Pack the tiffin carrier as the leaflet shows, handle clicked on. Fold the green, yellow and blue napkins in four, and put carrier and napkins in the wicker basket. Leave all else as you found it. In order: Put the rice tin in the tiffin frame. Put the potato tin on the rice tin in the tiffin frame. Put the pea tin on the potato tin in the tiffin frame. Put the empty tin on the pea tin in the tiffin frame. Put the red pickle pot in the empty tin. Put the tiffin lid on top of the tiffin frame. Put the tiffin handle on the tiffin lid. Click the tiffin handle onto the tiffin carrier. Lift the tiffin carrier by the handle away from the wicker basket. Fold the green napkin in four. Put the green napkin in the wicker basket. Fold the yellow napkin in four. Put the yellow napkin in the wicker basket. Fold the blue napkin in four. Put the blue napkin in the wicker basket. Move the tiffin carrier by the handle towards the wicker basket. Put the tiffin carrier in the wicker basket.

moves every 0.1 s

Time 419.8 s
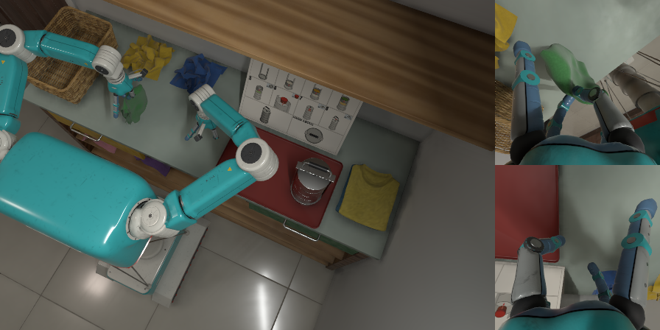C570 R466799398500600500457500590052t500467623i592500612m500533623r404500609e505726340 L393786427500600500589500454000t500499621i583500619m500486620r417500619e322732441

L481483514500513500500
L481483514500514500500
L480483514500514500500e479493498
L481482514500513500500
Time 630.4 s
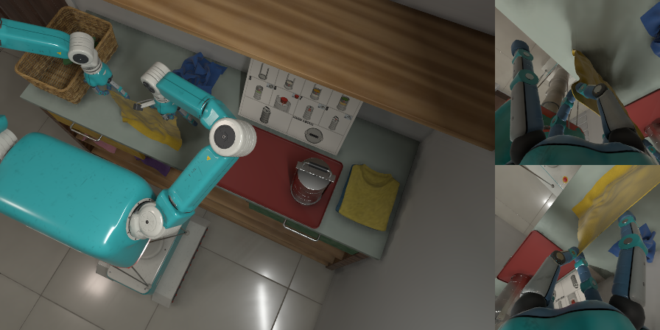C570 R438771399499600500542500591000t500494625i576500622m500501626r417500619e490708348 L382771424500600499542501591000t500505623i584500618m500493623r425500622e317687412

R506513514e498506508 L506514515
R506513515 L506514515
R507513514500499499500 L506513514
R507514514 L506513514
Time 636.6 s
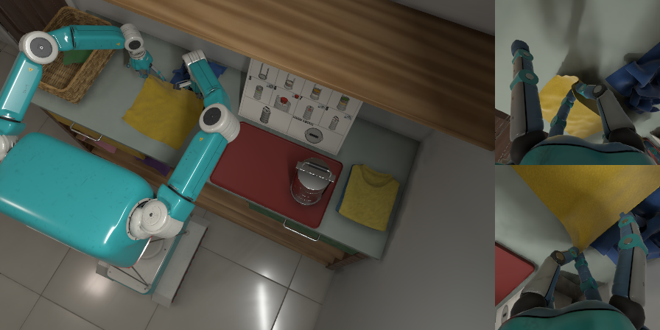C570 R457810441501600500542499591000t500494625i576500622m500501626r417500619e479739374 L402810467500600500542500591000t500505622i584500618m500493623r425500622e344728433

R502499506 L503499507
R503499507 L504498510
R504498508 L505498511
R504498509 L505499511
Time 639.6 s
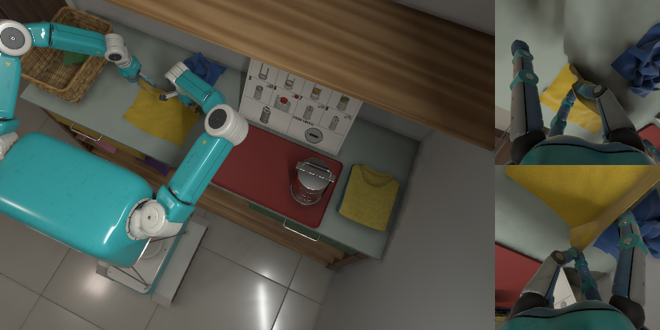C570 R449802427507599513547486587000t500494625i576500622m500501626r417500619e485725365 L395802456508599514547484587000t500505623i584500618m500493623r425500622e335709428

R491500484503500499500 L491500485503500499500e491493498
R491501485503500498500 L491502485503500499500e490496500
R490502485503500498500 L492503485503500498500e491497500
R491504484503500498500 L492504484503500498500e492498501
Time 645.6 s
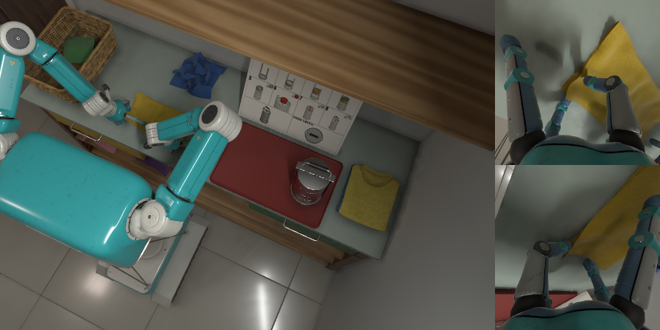C570 R433826399516594529544466583028t500479623i597500608m500521623r408500612e480730371 L380825429516594530544466583028t500521623i591500613m500479623r403500608e332718434

R499498497r498500498 L499498497
R498498495r498500498 L497498495
R497497493 L496498493i504500497
R495496491 L495498491
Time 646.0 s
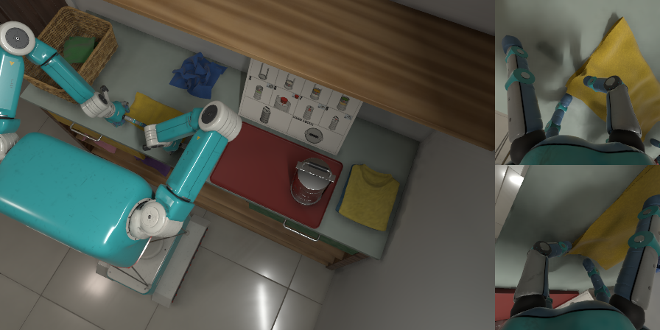C570 R432825397516594529544466583028t500479623i597500608m500521623r410500614e480730371 L379825427516594530544466583028t500521623i591500613m500479623r403500608e331718434

R495494489 L495495490
R495491489 L494493490i503500497
R498486492 L495489493i503500497e497491496
R501484495500500501500 L495486496i503500497e496487494
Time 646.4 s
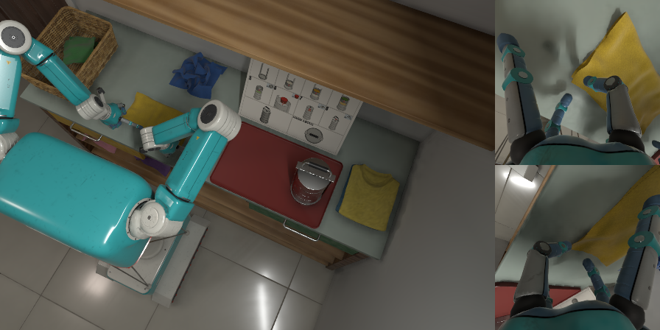C570 R431821393516594530544466583028t500479623i597500608m500521623r410500614e480728370 L377822424516594530544466583028t500521623i593500612m500479623r403500608e330716433

R503483497497500502500 L496485499499500500500i502500498
R505483500495500503500 L497485501497500501500
R506484501494500503500 L497485505495500503500
R507484501494500503500 L498486506495499503500i504500496
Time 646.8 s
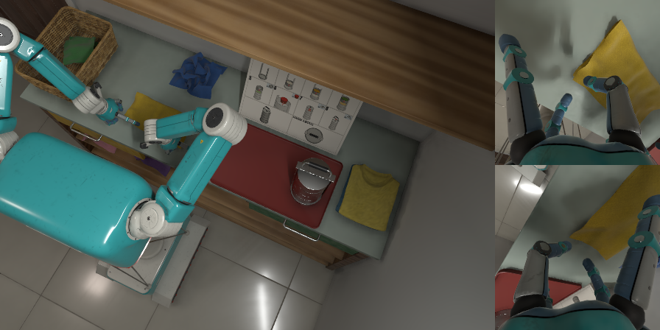C570 R433814393512597523546474585028t500479623i597500608m500521623r410500614e484723365 L375816425513596525545471585028t500521623i592500613m500479623r403500608e326710431

R507485502494500503500 L499486506495499503500
R506487502494500503500 L498486506494500503500
R506489502495498502500e505493491 L498487507494501503500e485497500
R505491502497495501500 L498489506495501502500e485502503
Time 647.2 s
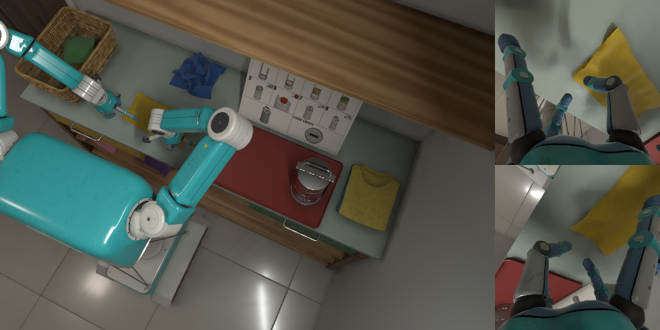C570 R436809394508599515544483588028t500479623i597500608m500521623r410500614e488719360 L375811428509598517546480586028t500521623i592500612m500479623r403500608e321706429

R504493503498493500500 L498491505497503502500e488503503
R504495502498493500500 L499492505498505502500e491501501
R504496502498493500500 L499494505498506501500e493501500
R504496503499493500500 L499495505499506501500e494500501
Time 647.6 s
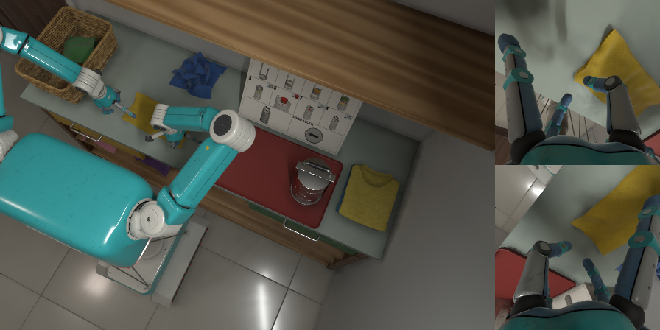C570 R438808395506599513535486593028t500479623i597500608m500521623r410500614e489718358 L374808430508599513553484583028t500521623i592500612m500479623r403500608e317707430

R503496502499493500500 L498495504499506501500
R504496502498494500500 L499496504499506501500
R504496502498494500500 L499496505499506501500
R504496503499493500500 L498496505499506501500
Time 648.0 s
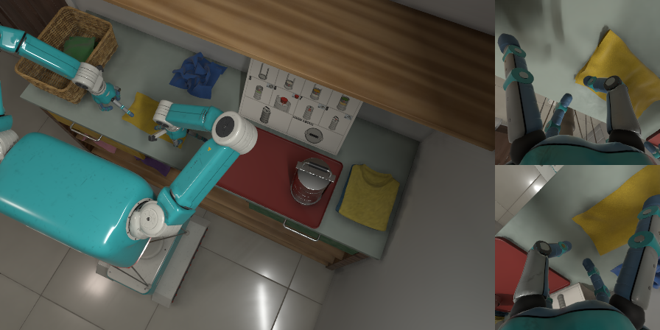C570 R440807396504599511525488596028t500479623i597500608m500521623r410500614e491718356 L374807432508599511561487578028t500521623i592500612m500479623r403500608e314707430

R503496503499493500500 L498496504499506501500
R503495502498493500500 L499495504499506501500
R503495502498493500500 L499495504499506502500
R504496502499493500500 L498496504499506502500
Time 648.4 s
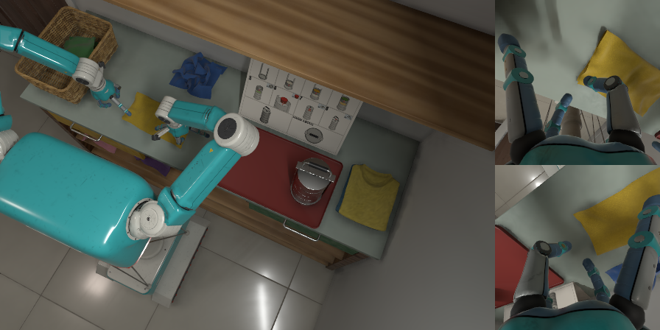C570 R441805398503600509515490598028t500479623i597500608m500521623r410500614e492719355 L373806434506599509568490573028t500521623i592500612m500479623r403500608e312708431

R504496502499493500500 L498496505499506501500
R504496503498493500500 L499495505499506501500
R503496503498494500500 L499495504499506501500
R503496502499493500500 L499496504499506501500
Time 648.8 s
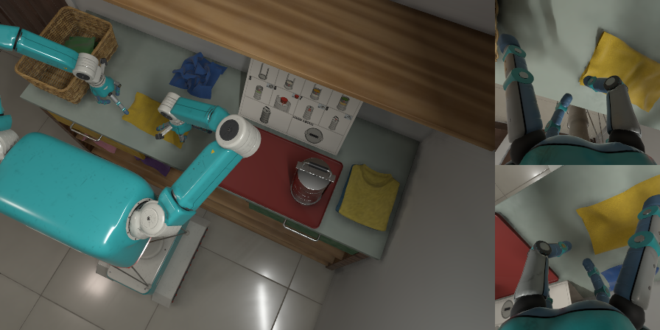C570 R443804399502600507505493600028t500479623i597500608m500521623r410500614e493720354 L373804437505600506574492566028t500521623i592500612m500479623r403500608e311709431

R503495502499493500500 L498496504499506501500
R504495502498493500500 L498496505499507501500
R504496503498493500500 L499495505499506501500
R503496503498494500500 L499495504499506501500
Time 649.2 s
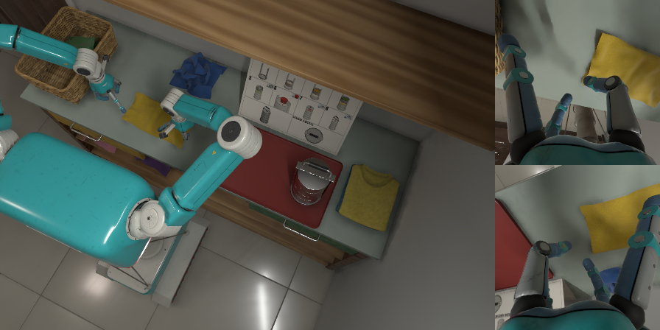C570 R444803400501600505494495600028t500479623i597500608m500521623r410500614e494720354 L372803439504600504580494559028t500521623i592500612m500479623r403500608e309711432

R503496502499494500500 L499496504499506501500
R503496502499493500500 L498496505499506502500
R504495502498493500500 L498496504498506502500
R504495503498493500500 L499495504499506501500
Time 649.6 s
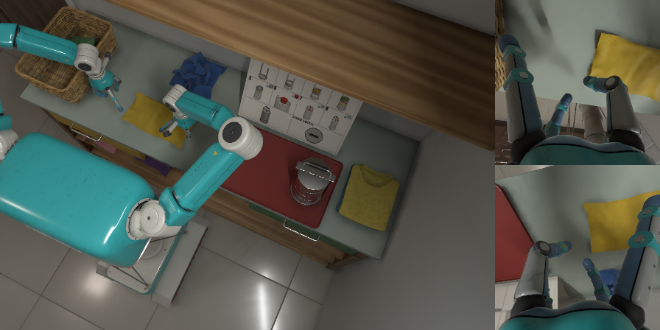C570 R446801401500600502484498599028t500479623i597500608m500521623r410500614e495721353 L372802441502600502586497551028t500521623i592500612m500479623r403500608e308712433

R503496502499494500500 L499496504499506501500
R503497501499495500500 L499496503499505501500
R502497501499495500500 L499497503499504501500
R502497501499496500500 L499497503500503500500
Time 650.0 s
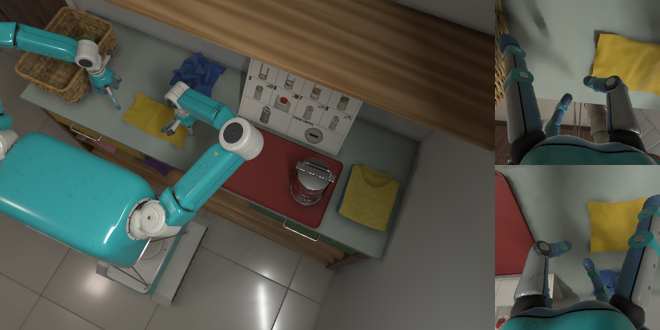C570 R447800402500600501476499597028t500479623i597500608m500521623r410500614e495721353 L371801443501600500589499545028t500521623i592500612m500479623r403500608e308713433

R501497501499497500500 L499497501500502500500
R501498500500498500500 L499497500500502500500
R500498500500499500500 L500498500
hold
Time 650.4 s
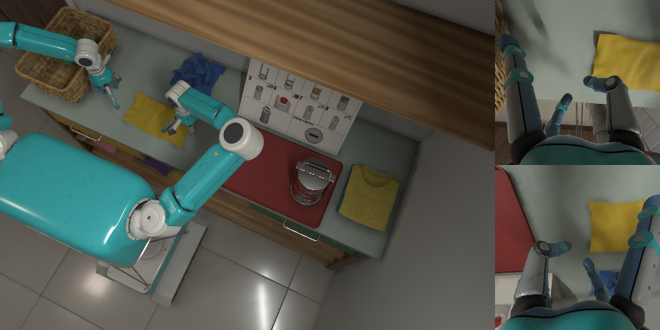C570 R448800403499600500474500596028t500479623i597500608m500521623r410500614e495722353 L371800443501600500590499543028t500521623i592500612m500479623r403500608e307713433

hold
hold
R499500499500499500500t500493500m500507500
R498501500500497500500t500492500m500508500
R497502501500496500500e497499503
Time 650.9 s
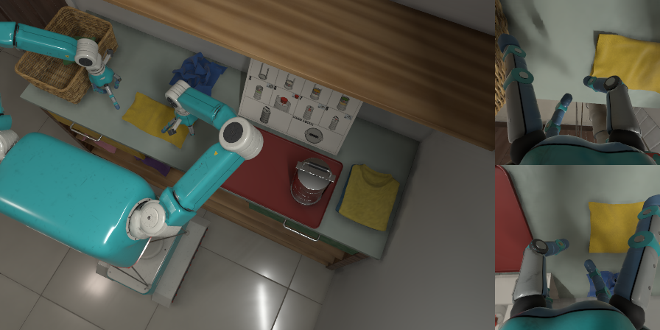C570 R447801403499600500471500596039t500473623i597500608m500526623r410500614e495722354 L371800443501600500590499543028t500521623i592500612m500479623r403500608e308713433

R496502502500495500500
R495503502500494500500
R494505502500493500500
R494505503501492499500
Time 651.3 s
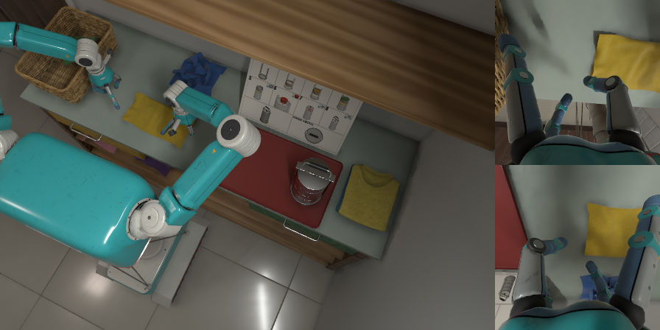C570 R445803404499600500462500592044t500471623i597500608m500529623r410500614e493723356 L371800443501600500590499543028t500521623i592500612m500479623r403500608e308713433

R494504503501492499500
R494504503500492500500
R494505503500492500500
R494505503500492500500
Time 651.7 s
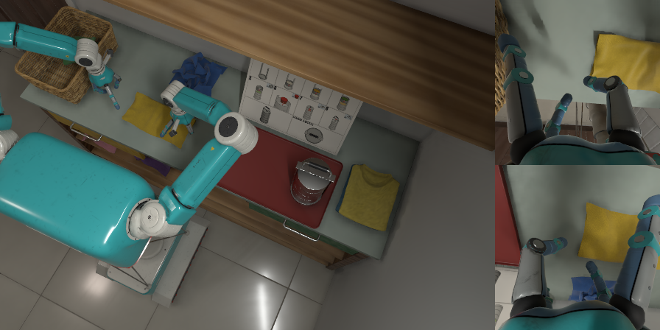C570 R443806406500600500451500587044t500471623i597500608m500529623r410500614e492725359 L371800443501600500590499543028t500521623i592500612m500479623r403500608e308713433

R494504503500492500500
R494504503500493500500
R494505502500493500500
R494505502500492500500
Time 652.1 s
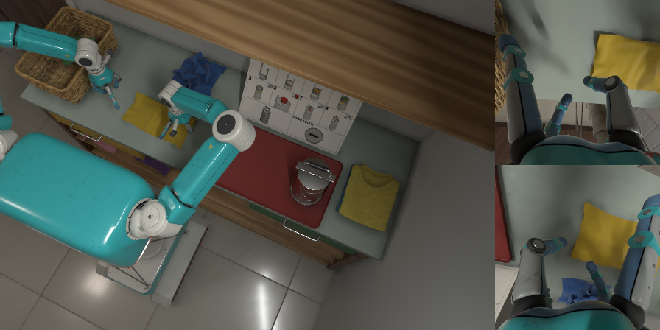C570 R440808407500600500441500581044t500471623i597500608m500529623r410500614e490727362 L371800443501600500590499543028t500521623i592500612m500479623r403500608e308713433

R494505503501492500500
R494505503501492500500
R494505503500492500500
R494504503500492500500
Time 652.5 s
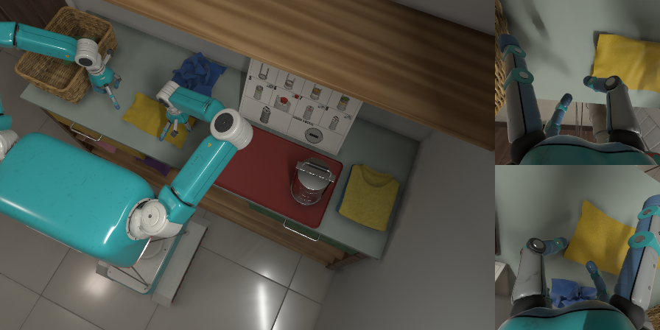C570 R438811409500600500432500573044t500471623i597500608m500529623r410500614e488730364 L371800443501600500590499543028t500521623i592500612m500479623r403500608e308713433

R494505503500492500500
R495506503500492499500
R495507502500493499500
R495508502500493500500e494504506
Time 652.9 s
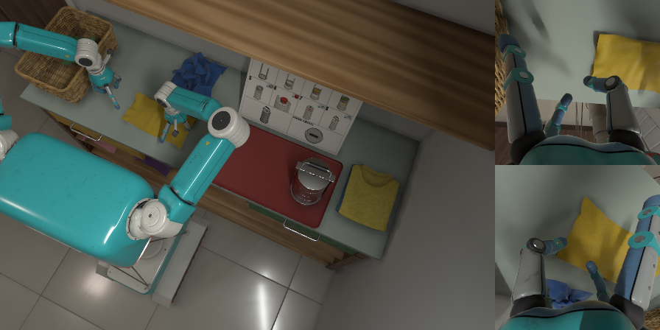C570 R435814411500600500424500565044t500471623i597500608m500529623r410500614e486732367 L371800443501600500590499543028t500521623i592500612m500479623r403500608e308713433

R495509502500492500500
R495510502500492500500
R496511502500492500500
R497510501501493500500
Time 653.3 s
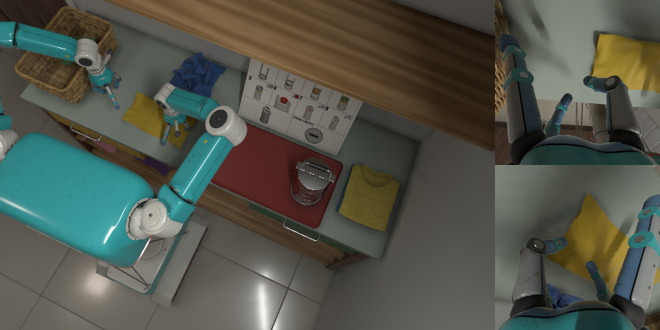C570 R434819412500600500417500555044t500471623i597500608m500529623r410500614e484735369 L371800443501600500590499543028t500521623i592500612m500479623r403500608e308713433

R496508501501494500500
R497507501500495500500
R498506501500496500500
R498504500500497500500
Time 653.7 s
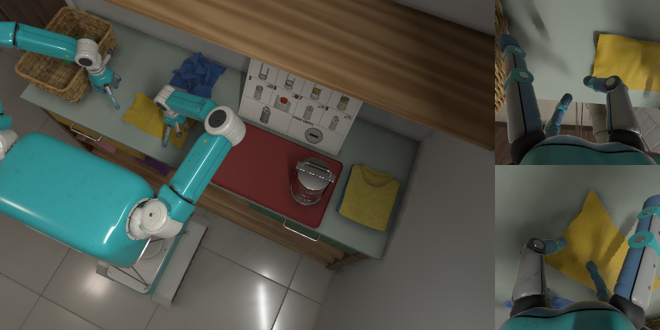C570 R433823413500600500413500549044t500471623i597500608m500529623r410500614e483738371 L371800443501600500590499543028t500521623i592500612m500479623r403500608e308713433

R498502499500498500500
hold
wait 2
R500500500
R499502500
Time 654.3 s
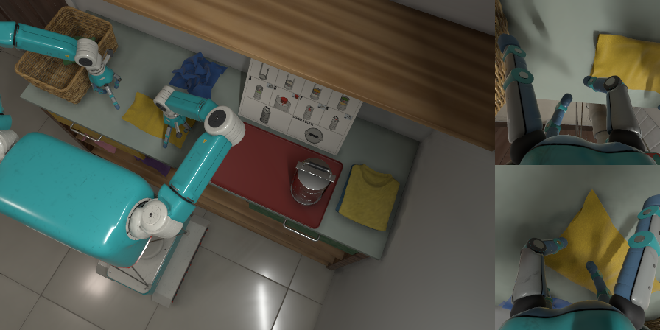C570 R432823413500600500412500548044t500471623i597500608m500529623r410500614e483739371 L371800443501600500590499543028t500521623i592500612m500479623r403500608e308713433

R499505500
R499507500
R499507500
R499505499
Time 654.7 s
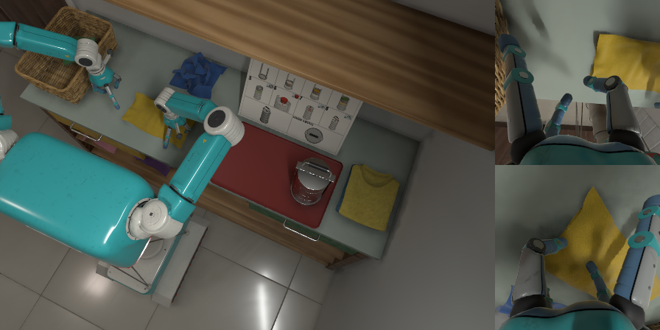C570 R432827413500600500412500548044t500471623i597500608m500529623r410500614e483741372 L371800443501600500590499543028t500521623i592500612m500479623r403500608e308713433

R500503499
R500502499
R499501500
hold
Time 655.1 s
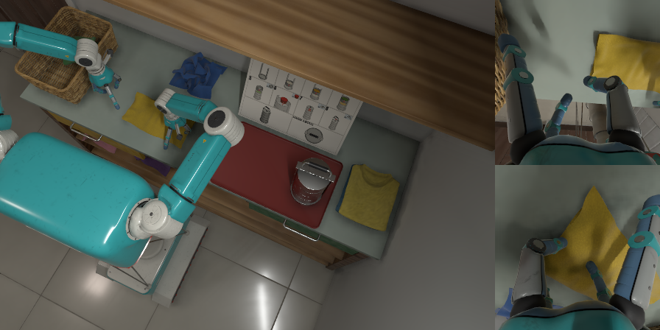C570 R432828413500600500412500548044t500471623i597500608m500528623r410500614e482742372 L371800443501600500590499543028t500521623i592500612m500479623r403500608e308713433

R500500499
hold
Rt500504500m500496500r494500495
hold
Rt500504500m500495500
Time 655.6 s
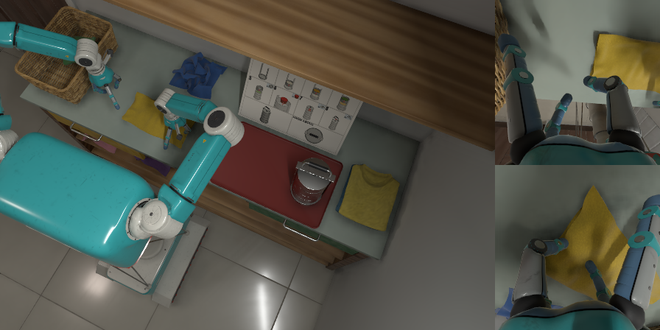C570 R432828413500600500412500548039t500473623i597500608m500526623r406500611e482742372 L371800443501600500590499543028t500521623i592500612m500479623r403500608e308713433

Rt500504500m500495500
Rt500504500m500495500
Rt500504500m500495500r499500499
Rt500505500m500495500
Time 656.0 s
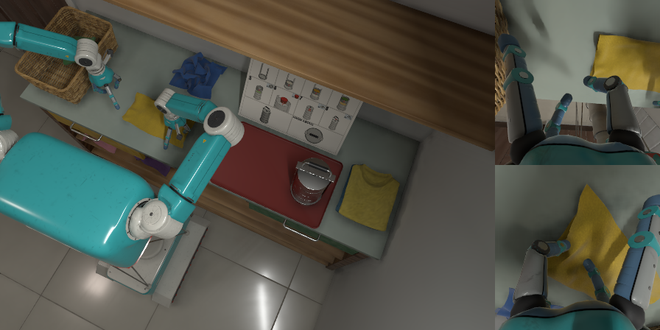C570 R432828413500600500412500548031t500477623i597500608m500522623r404500609e482742372 L371800443501600500590499543028t500521623i592500612m500479623r403500608e308713433

Rm500495500
Rt500505500m500495500
Rt500505500m500495500
Rt500505500m500495500
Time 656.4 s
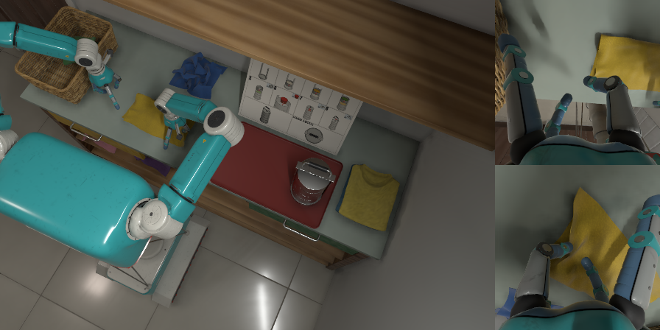C570 R432828413500600500412500548021t500483623i597500608m500517623r405500610e482742372 L371800443501600500590499543028t500521623i592500612m500479623r403500608e308713433

Rt500505500m500495500
Rt500505500m500495500
Rt500505500m500494500
Rt500505500m500494500
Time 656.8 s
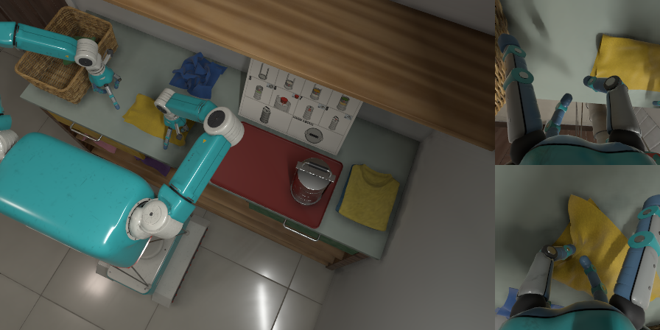C570 R432828413500600500412500548012t500488623i597500608m500513624r405500610e482742372 L371800443501600500590499543028t500521623i592500612m500479623r403500608e308713433

Rt500505500m500494500
Rt500505500m500498499
Rt500505500
Rt500506500
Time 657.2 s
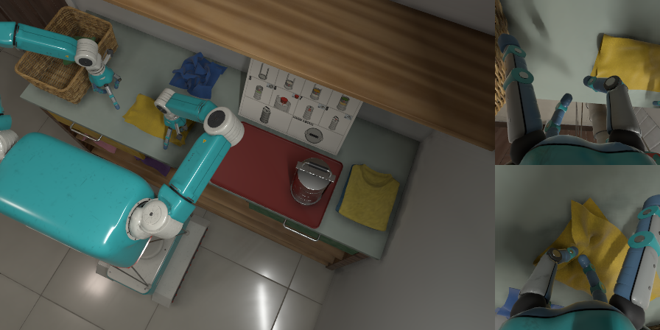C570 R432828413500600500412500548004t500493624i597500608m500511623r405500610e482742372 L371800443501600500590499543028t500521623i592500612m500479623r403500608e308713433

Rt500506500
Rt500506500
Rt500506496i499500501m500492496
Rt500515488i497500503m500476485r501500501
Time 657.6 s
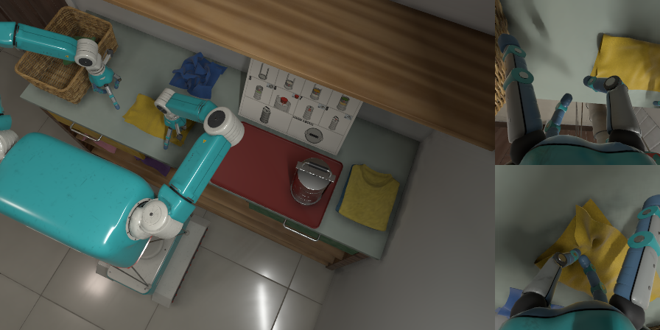C570 R432828413500600500412500548000t500498623i596500608m500511623r405500610e482741372 L371800443501600500590499543028t500521623i592500612m500479623r403500608e308713433

Rt500523480i495500504m500465472r504500503
Rt500523480i494500505m500465470r506500505
Ri494500504r506500505
Ri495500504r505500504
